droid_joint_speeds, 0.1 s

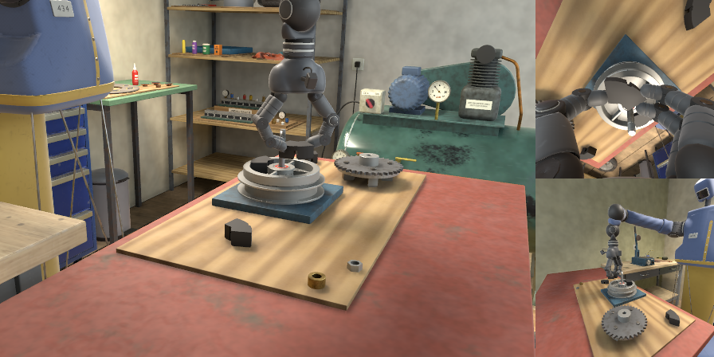R joints 109 37 -118 94 -73 13 -63, 830 -267 133, 1 0 -100, -88 -48 -1, 43, tips 0 -35 159, 15 32 160, -15 29 159. Torso joints 716. Camera 1045 -1259 374, -25 92 -29, 96 27 3

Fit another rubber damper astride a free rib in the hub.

[0.18, 0.08, -0.20, 0.31, 0.12, 0.03, 0.78, 0.81, 0.000, 0.000, 0.000, 0.000, 0.000, 0.000, 0.000, 0.000, 0.000, 0.001]
